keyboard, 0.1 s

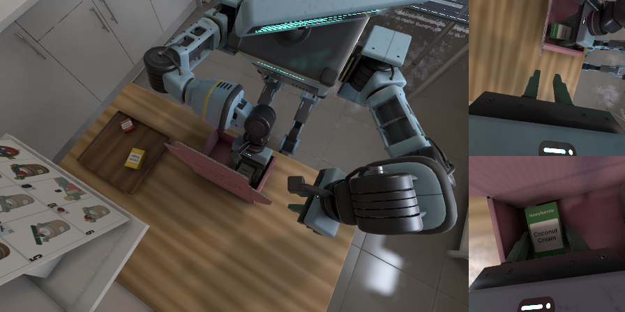R -7 685 204, -21 89 -41, -88 1 48, 68. L 109 491 82, -31 94 17, 50 1 87, 27. Base. Camera 717, -6 93 36, 100 6 0

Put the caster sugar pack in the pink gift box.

R> r5 L> x1
